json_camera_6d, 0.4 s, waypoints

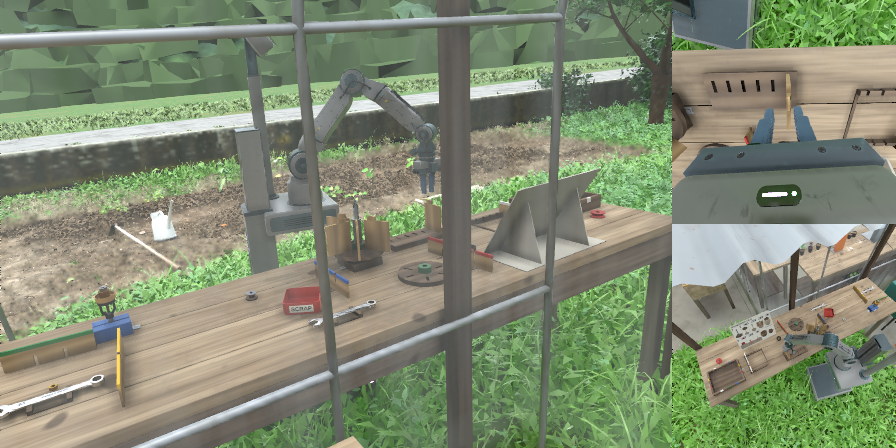R 366 -136 1959, 8 96 28, 84 -22 50, 28. Base. Camera 1464, -9 -95 -29
{"arm": {"position": [0.366, -0.136, 1.959], "rotation": [-0.537, -0.199, 0.820, 0.840, -0.215, 0.498], "gripper": 0.028}, "base": [0.000, 0.000, 0.000]}

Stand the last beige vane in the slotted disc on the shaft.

{"arm": {"position": [0.373, -0.136, 1.963], "rotation": [-0.481, -0.211, 0.851, 0.873, -0.208, 0.441], "gripper": 0.028}, "base": [0.000, 0.000, 0.000]}
